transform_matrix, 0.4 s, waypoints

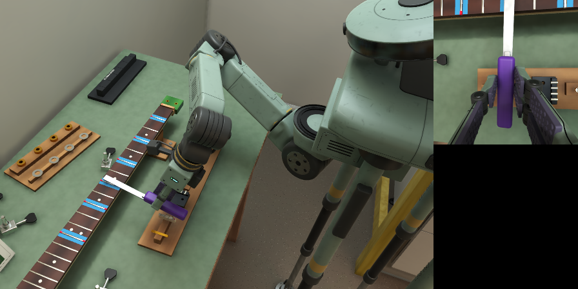R 504 287 1010, 35 13 -93, 6 -99 -12, 23. Base. Camera 235 775 1750, 21 -67 -71, -92 -38 9
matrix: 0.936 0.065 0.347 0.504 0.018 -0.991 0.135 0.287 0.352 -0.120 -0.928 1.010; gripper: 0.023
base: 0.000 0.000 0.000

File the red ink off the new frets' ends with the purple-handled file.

matrix: 0.938 0.063 0.342 0.549 0.018 -0.991 0.135 0.289 0.347 -0.121 -0.930 1.017; gripper: 0.000
